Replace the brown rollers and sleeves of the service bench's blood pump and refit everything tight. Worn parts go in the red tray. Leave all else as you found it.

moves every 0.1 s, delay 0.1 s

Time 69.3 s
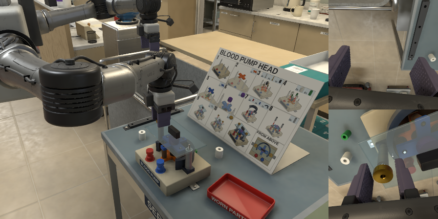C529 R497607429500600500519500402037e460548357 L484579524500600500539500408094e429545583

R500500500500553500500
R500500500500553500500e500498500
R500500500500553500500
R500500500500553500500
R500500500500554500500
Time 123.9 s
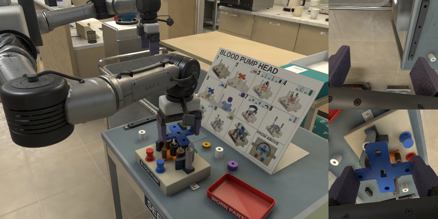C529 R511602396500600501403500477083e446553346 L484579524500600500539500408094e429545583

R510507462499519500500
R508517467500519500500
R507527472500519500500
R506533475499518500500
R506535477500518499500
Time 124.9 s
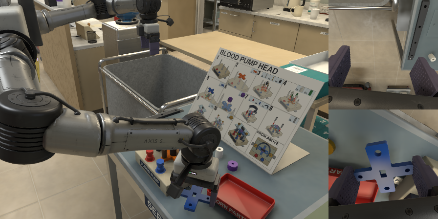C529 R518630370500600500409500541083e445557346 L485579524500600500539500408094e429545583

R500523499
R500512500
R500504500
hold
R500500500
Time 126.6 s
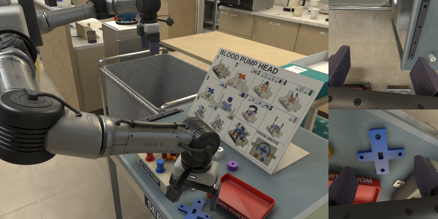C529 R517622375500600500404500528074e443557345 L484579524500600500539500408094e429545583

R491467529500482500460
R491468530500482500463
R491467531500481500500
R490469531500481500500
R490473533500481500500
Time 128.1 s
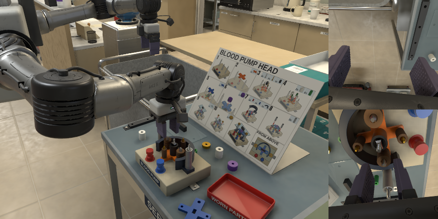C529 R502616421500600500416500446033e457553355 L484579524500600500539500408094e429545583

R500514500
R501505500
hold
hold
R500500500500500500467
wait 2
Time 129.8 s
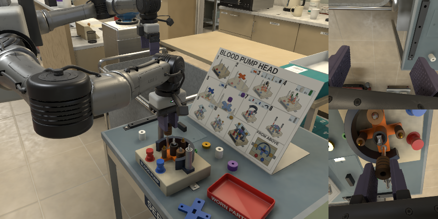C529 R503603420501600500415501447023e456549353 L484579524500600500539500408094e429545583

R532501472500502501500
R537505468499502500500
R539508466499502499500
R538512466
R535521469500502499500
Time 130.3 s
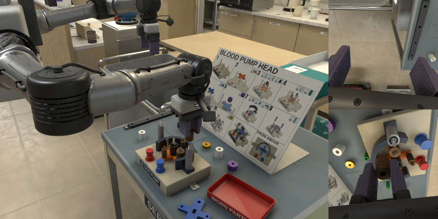C529 R521604405499600500414500450023e458550355 L484579524500600500539500408094e429545584

R533529471
R532534473500502499500e515503514
R530535474e516505515
R525535478499502499500
R518537483
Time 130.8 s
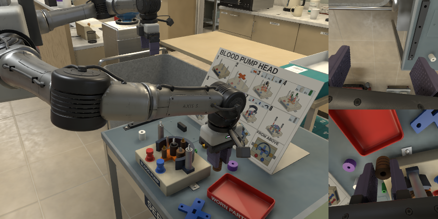C529 R538620390500600500412500452023e465554362 L485579524500600500539500408094e429545583

R510532491
R504524497
R501513500
hold
hold
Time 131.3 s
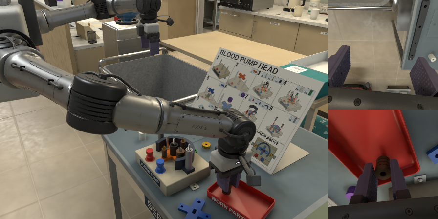C529 R542632387500600500412500453023e468558365 L484579524500600500539500408094e429545583

hold
R500500500500500500510
hold
hold
hold
hold
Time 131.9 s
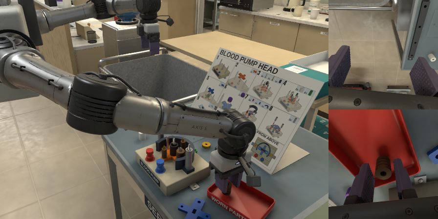C529 R542632387500600500412500453033e468558365 L484579524500600500539500408094e429545583

hold
R499491501
R498476502
R492465508500500500505
R483463519
R474464528e485486486
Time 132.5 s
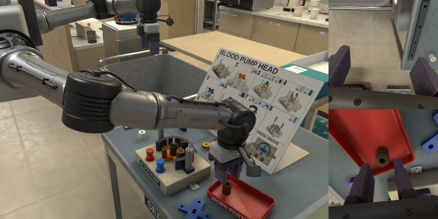C529 R539621389501600500412500453034e464554361 L485579524500600500539500408094e429545583

R470465533e487487488
R468467534e489492490
R467470535e492494493
R465478537e495495496
R463488540e498495499
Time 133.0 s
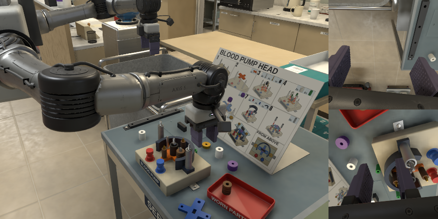C529 R523604406501600499412501453038e459549356 L485579524500600500539500408094e429545583

R461496542
R460500543
R460502543
R461503543
R463511541501500501500e515497515
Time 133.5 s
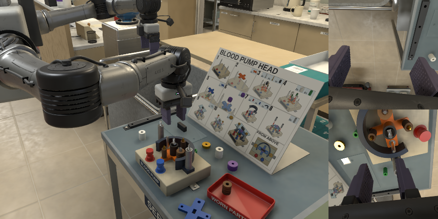C529 R500602430501600499412501453038e462548359 L484579524500600500539500408094e429545583

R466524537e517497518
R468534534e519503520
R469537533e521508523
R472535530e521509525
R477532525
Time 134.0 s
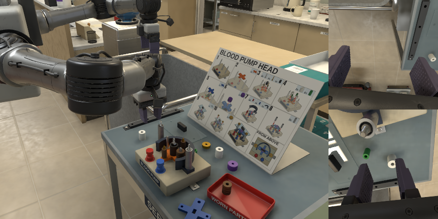C529 R483618448500600500412500453038e472550370 L484579524500600500539500408094e429545583

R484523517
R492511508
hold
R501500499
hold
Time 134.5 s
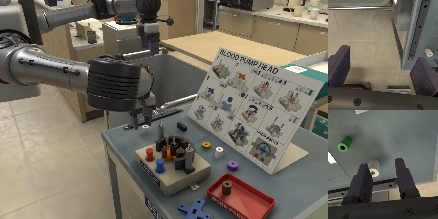C529 R479624452500600500411500453038e475552375 L484579524500600500539500408094e429545583

hold
R503496511500502500500
R506493522500504500500
R509498532500506500500
R510505533500506500500
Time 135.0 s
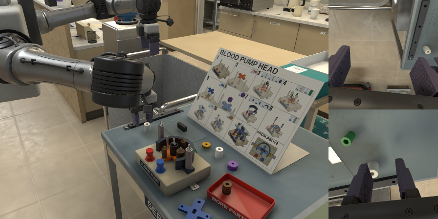C529 R481623458500600500410500457038e479551383 L484579524500600500539500408094e429545583

R506505523500504500500
R502502508
hold
hold
R499510499
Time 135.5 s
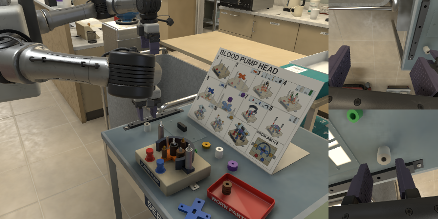C529 R483625466500600500408500461038e482552389 L484579524500600500539500408094e429545583

R499520498e501507502
R499523497
R500517499
R501509500
hold
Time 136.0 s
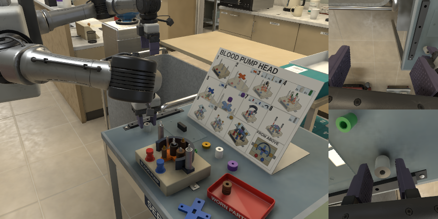C529 R483633465500600500408500461038e483556390 L484579524500600500539500408094e429545583

R500500500
hold
R500500500500500500462
hold
hold
hold
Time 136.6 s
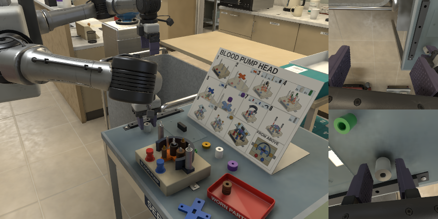C529 R483633465500600500408500461024e483556390 L484579524500600500539500408094e429545583

hold
hold
R500497500
R500486499
R501473497500499500500
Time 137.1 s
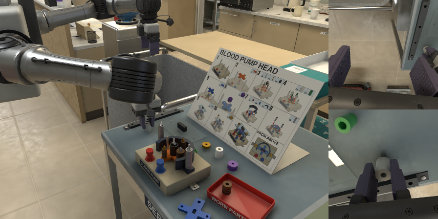C529 R483631465500600500408500461023e483555389 L484579524500600500539500408094e429545583

R505466487500498500500
R510465476500497500500
R514467467500496500500e480484466
R515469464500496500500
R516469463500496500500
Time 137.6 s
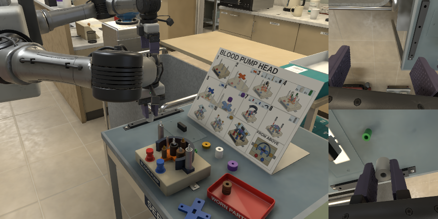C529 R489612451500600501410501455023e474547374 L484579524500600500539500408094e429545584

R516469462499496500500
R516470461499495500500
R517473461500495500500
R518483458500496500500
R518495457499497500500
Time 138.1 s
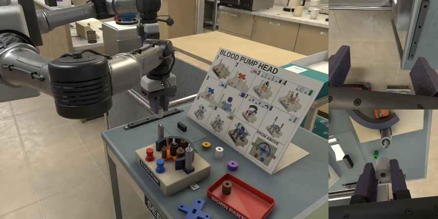C529 R498599432500600501414501449023e461547358 L484579524500600500539500408094e429545584

R514508466499497500500
R509515478
R505512489500499500500
hold
hold
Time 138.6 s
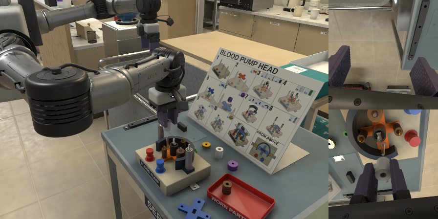C529 R502603421500600500416500446023e456550353 L484579524500600500539500408094e429545584

R500500501
hold
hold
hold
R500500501
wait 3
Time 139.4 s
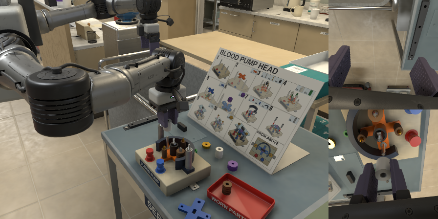C529 R502603421500600500416500446023e456550354 L484579524500600500539500408094e429545583

R500509500
R500518500e501500501
R500520500
R500515500
R500518499
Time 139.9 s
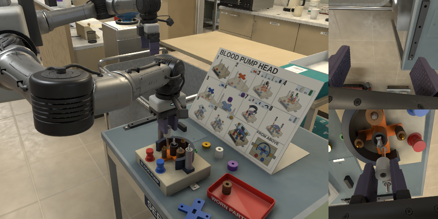C529 R502611421500600500416500446023e457551354 L484579524500600500539500408094e429545583

R500522499
R500521500
R500517501
R500510500
R500503500
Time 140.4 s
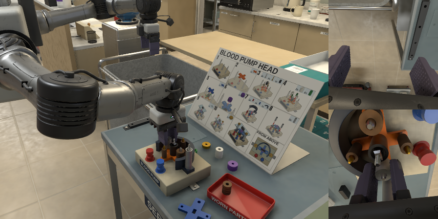C529 R502620421500600500416500446023e458553355 L484579524500600500539500408094e429545583

hold
hold
R500500500500500500510
hold
hold
hold
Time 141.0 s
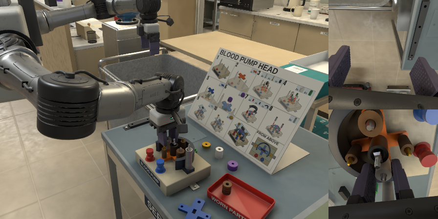C529 R502620421500600500416500446033e458553355 L484579524500600500539500408094e429545583

hold
hold
R500491500
R500475500
R503466495
R509468486
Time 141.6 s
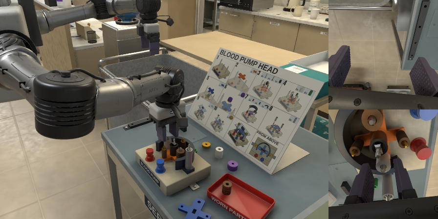C529 R502611421500600500416500446033e457552354 L484579524500600500539500408094e429545583

R516477475
R521487467
R518504470
R511525482e497502498
R504536493
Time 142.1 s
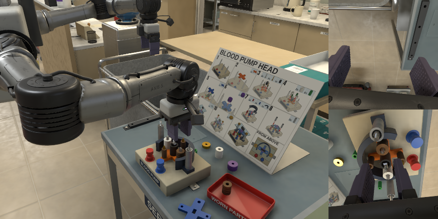C529 R511609407500600500416500446033e453552351 L485579524500600500539500408094e429545583

R501533499
R500523500
R500510500
hold
hold
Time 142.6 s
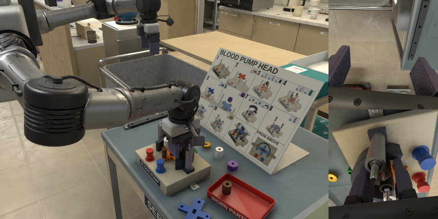C529 R511619407500600500416500446033e454554352 L484579524500600500539500408094e429545583

R500500499
R501500498500500500467
hold
hold
hold
hold
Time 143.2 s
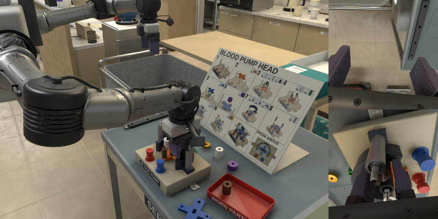C529 R511619407500600500416500446024e454554352 L484579524500600500539500408094e429545583

hold
R500497500
R500483500
R500467499
R501456499
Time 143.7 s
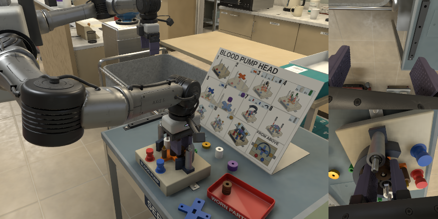C529 R511610406500600500416500446023e453553351 L484579524500600500539500408094e429545583

R503454497
R513466490
R524483481
R534501473e510495508
R539514470e512495510
